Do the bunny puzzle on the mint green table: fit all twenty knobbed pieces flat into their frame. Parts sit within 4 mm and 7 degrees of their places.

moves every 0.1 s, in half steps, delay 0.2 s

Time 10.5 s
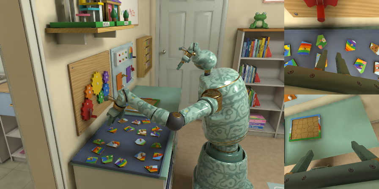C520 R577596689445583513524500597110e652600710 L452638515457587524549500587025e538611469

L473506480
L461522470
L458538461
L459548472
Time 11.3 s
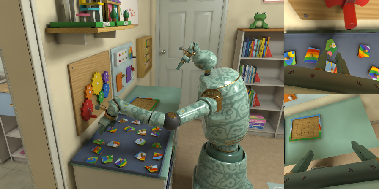C520 R577596688445583513524500597110e652600710 L440650507457587524549500587025e533615478

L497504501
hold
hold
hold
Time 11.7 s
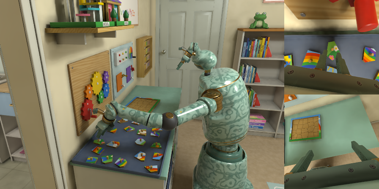C520 R577596688445583513524500597110e652600710 L438653507457587524549500587025e532616479

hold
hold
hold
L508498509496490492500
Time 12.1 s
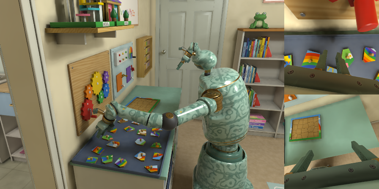C520 R577596688445583513524500597110e652600710 L438653507457587524549500587025e532616479

L515498520494478485500
L518498529494474481500
L520500530494474479500
L521500532494472479500
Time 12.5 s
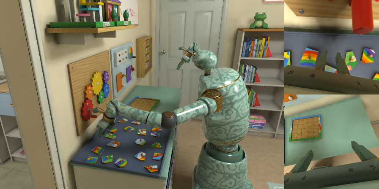C520 R577596689445583513524500597110e652600710 L440653510461591517539500592025e530615482

L522500535496472480500
L521502532497472478500
L520502528499472478500
L517504525501472479500
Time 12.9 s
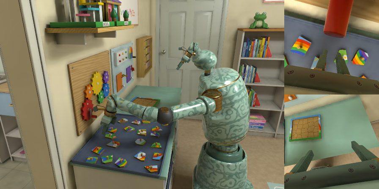C520 R577596688445583513524500597110e652600710 L443653517472596508522498598025e527612488

L514506522500474481500
L508504513499486489500
hold
hold
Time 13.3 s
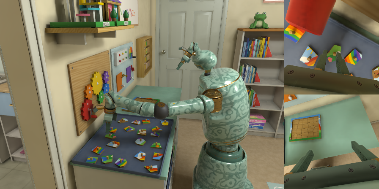C520 R577596689445583513524500597110e652600710 L447655523488599503499497600025e523610500

hold
hold
L505506504
L508512509498498499500
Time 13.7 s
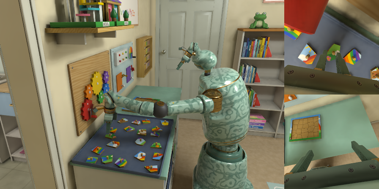C520 R577596689445583513524500597110e652600710 L447655523488599503499497600025e523610500

L509516511
L510518514496500501500
L506520506
L499520502
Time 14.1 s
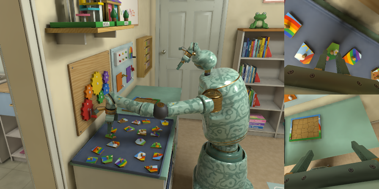C520 R577596689445583513524500597110e652600710 L449658525488599501498499600025e523611499

L498520499
L500518500
L501512498
L500508500
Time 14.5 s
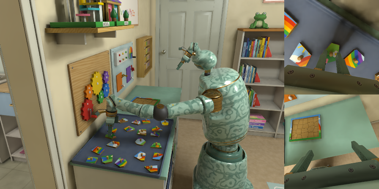C520 R577596689445583513524500597110e652600710 L449663525488599500498500600025e523614499

hold
hold
L500500500500500500475
hold
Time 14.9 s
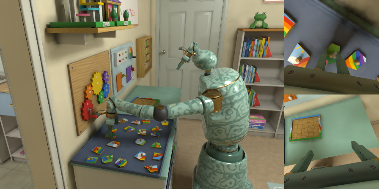C520 R577596688445583513524500597110e652600710 L449664526488599500498500600025e523615499

hold
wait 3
L504482501500504500500
L509464505500510500500
L521448524500514500500e503474484
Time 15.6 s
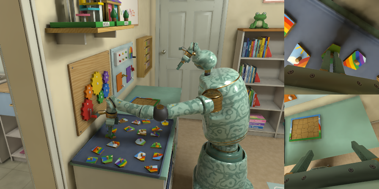C520 R577596689445583513524500597110e652600710 L449664526488599500499500600009e523614499

L535444547500518500500
L547452568501522498500
L555466582501522498500
L557484589501522498500
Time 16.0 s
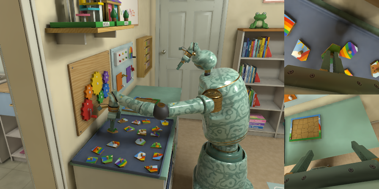C520 R577596688445583513524500597110e652600710 L453654531487599501509500600009e524610496

L557494593501522498500
L557500595501520498500
L557500595500520500500
L557498593500522500500
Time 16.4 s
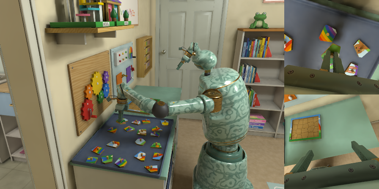C520 R577596688445583513524500597110e651600710 L465650550488599503525500597009e523609498

L556498590501522498500
L556500592501522498500
L557500593500522500500
L558498591500520500500
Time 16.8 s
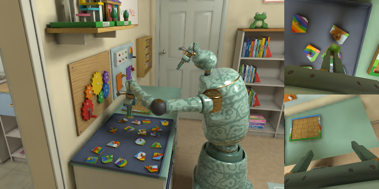C520 R577596688445583513524500597110e651600710 L478650570489599505541500591009e522608506

L559498589501520498500
L556500590503522499500
L556500590502522501500
L556504586500520500500
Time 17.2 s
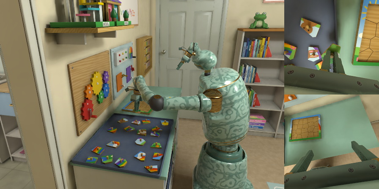C520 R577596689445583513524500597110e651600710 L491650590491599506555500584009e521607519

L551506580500520500500
L542512569500522500500e514518559
L533518553500520500500
L518524529502512501500
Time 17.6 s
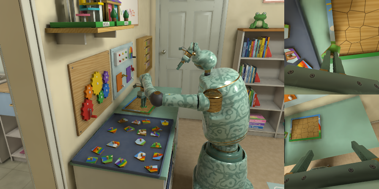C520 R577596689445583513524500597110e652600710 L504651612492599507569500572009e523609538

L507524511502506501500
L502514501
hold
hold
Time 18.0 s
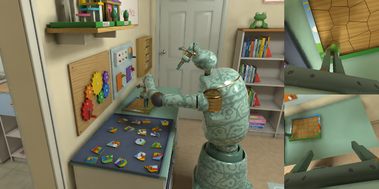C520 R577596689445583513524500597110e652600710 L508656617493599509575500566009e524612541

L497510503500498500500
L495522509
L497522508
L501514503
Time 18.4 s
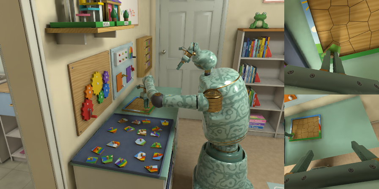C520 R577596688445583513524500597110e652600710 L507657618493599509575500567009e524613542

L503510499
L503510497
L503508497
L503506497
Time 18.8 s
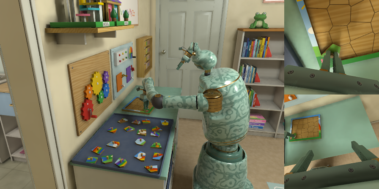C520 R577596688445583513524500597110e652600710 L507661619493599509574500567009e525616543

hold
hold
L503500499498500499517
hold
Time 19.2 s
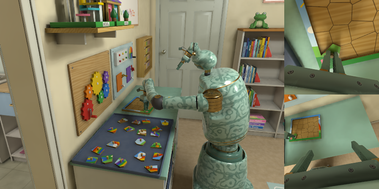C520 R577596689445583513524500597110e652600710 L507663618492599509574500567009e525617542

hold
hold
L500498500
L501482498500502500500
L503462491500504500500
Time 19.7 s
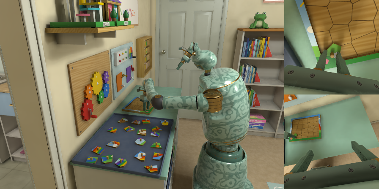C520 R577596689445583513524500597110e652600710 L508663618493599508574500567026e525616542

L504450463500510500500
L505448434499518497500
L505460411499520497500
L503474396499520497500
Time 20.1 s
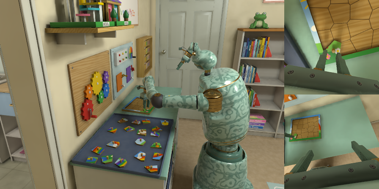C520 R577596689445583513524500597110e652600710 L508656615493599508577500564026e523612539

L504488387497522497500
L504496387496522499500e503510398
L504500387496520499500e511516398
L503500385497520497500e517512398
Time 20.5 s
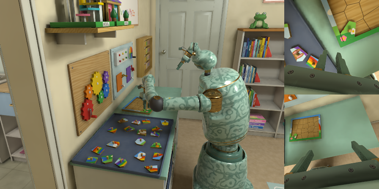C520 R577596688445583513524500597110e652600710 L508650593495599509586500551026e521610517

L503500385497520497500e525508401
L504500387497520497500e532506403
L504498387496522499500e540504406
L503500385496522499500e547506410
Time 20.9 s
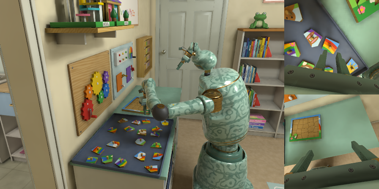C520 R577596688445583513524500597110e651600710 L508650565497600508594500535026e526613489

L503500385497520497500e553504412
L505500386496520499500e557502418
L505500386496520499500
L503500385496520499500
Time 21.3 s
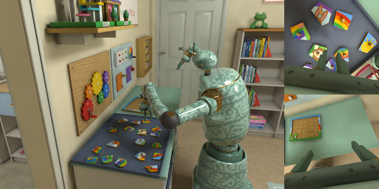C520 R577596688445583513524500597110e652600710 L508650544499600507598500522026e535614474

L503500385496522499500
L504498387496522499500
L504498387496520499500
L505500386496520499500
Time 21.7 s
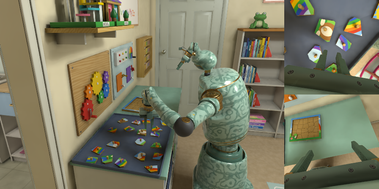C520 R577596688445583513524500597110e651600710 L509650516500600505600500503026e553613455

L504500387496520499500
L502498387497520501500
L501498389497520501500
L504498387496520499500
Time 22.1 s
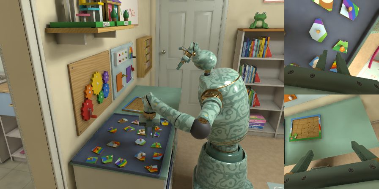C520 R577596688445583513524500597110e651600710 L509650494501600503599499490026e565609448

L505500390496520499500
L505504392497522501500
L503510404497522501500
L502516418497520501500
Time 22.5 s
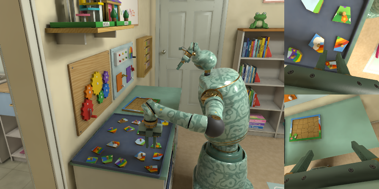C520 R577596688445583513524500597110e651600710 L509650469501600502597499475026e577604443

L503522442497518501500
L501522465497516501500
L501514484
hold
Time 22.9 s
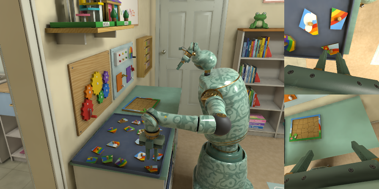C520 R577596688445583513524500597110e651600710 L510653451501600501592500461026e582601442

hold
hold
hold
hold
hold
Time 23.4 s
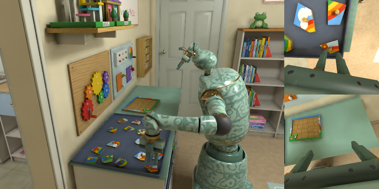C520 R577596688445583513524500597110e651600710 L510655449500600500590500457026e582601442

L501500503
hold
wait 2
L495516503
L491534503
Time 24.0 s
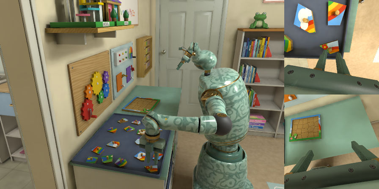C520 R577596688445583513524500597110e651600710 L510655449500600500590500457026e582601442

L493536502
L500528500
L502516501
L500508500
